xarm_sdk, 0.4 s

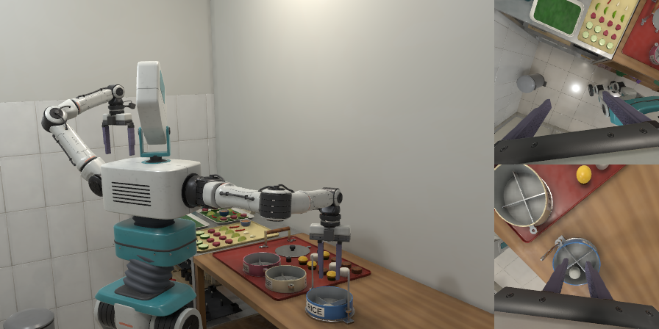R 204 -591 934, -11 -2 -99, 24 -97 0, 42. L 299 395 1285, 0 0 -100, 0 -100 0, 128. Base. Camera -1226 -1109 1568, 86 49 -17, 49 -87 -3
right.set_servo_cartesian([204.5, -590.6, 933.6, -179.9, 6.3, 13.8])
right.set_gripper_position(281)
left.set_servo_cartesian([298.6, 395.3, 1285.3, 180.0, -0.1, 0.0])
left.set_gripper_position(850)
base.move(0.0, 0.0, 0.0)

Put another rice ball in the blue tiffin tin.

right.set_servo_cartesian([301.8, -561.4, 928.1, -180.1, 1.2, 11.9])
